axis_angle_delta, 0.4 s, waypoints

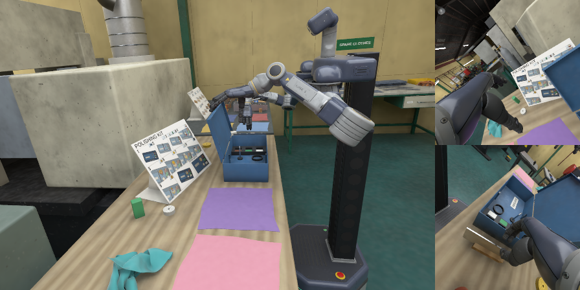R 414 -272 133, 0 0 -100, -2 100 0, 21, tips 16 30 123, 23 66 125, 6 67 124, -10 40 65, -21 39 59. L 459 329 373, 42 1 -91, -91 -1 -42, 96, tips 15 12 123, 21 -106 124, 4 -106 125, -13 -107 122, -28 -104 102. Base. Camera 310 1266 603, 19 -92 -35, -98 -18 -8

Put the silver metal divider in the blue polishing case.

right position: 0.0 0.0 -5.7; rotation: -0.96 0.27 0.10 0.2; gripper: 2.8; thumb: -0.1 -0.5 0.2; index: 0.1 0.3 0.1; middle: 0.0 0.3 0.1; ring: 0.0 0.0 0.1; little: 0.0 0.0 0.0
left position: 0.0 0.0 0.0
base: 0.0 0.0 0.0
